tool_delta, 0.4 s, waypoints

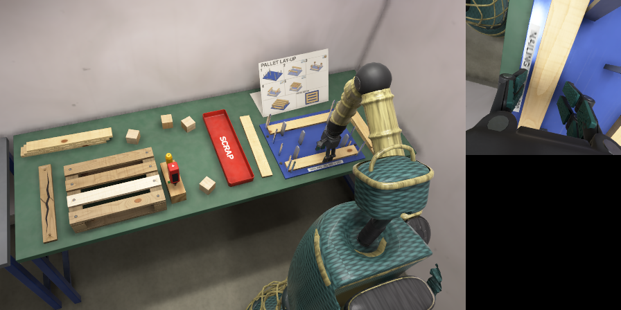R 572 1508 1125, 1 100 -1, -33 1 94, 68. Base. Camera 1568, 6 81 58, 100 -7 0

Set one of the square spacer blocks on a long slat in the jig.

R502500421500500500500
